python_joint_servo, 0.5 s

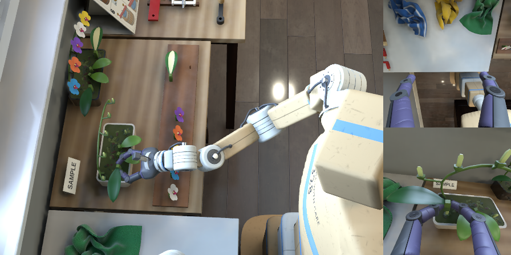R joints 33 6 -40 80 30 -54 101, 630 -186 110, 86 -8 -50, -4 -99 9, 8, tips 0 -12 146, 0 13 147. L joints 141 7 -146 60 -85 64 -150, 453 281 389, 0 0 -100, 0 -100 0, 126, tips 0 75 146, 0 -74 147. Torso joints 496. Base. Camera 322 420 1664, 6 -43 -90, -100 -3 -5
right.servo_j([0.575, 0.107, -0.704, 1.397, 0.525, -0.937, 1.770])
right.gripper.move(0.008)
right.move_thumb(0.000, -0.012, 0.146)
right.move_index(0.000, 0.013, 0.147)
left.servo_j([2.469, 0.115, -2.547, 1.044, -1.479, 1.118, -2.623])
left.gripper.move(0.126)
left.move_thumb(0.000, 0.075, 0.146)
left.move_index(0.000, -0.074, 0.147)
torso.move(0.496)
base.move(0.000, 0.000, 0.000)

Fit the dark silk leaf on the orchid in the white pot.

right.servo_j([0.568, 0.112, -0.696, 1.404, 0.517, -0.935, 1.772])
right.gripper.move(0.000)
right.move_thumb(0.000, -0.001, 0.141)
right.move_index(0.000, -0.006, 0.139)
left.servo_j([2.468, 0.115, -2.548, 1.044, -1.479, 1.119, -2.623])
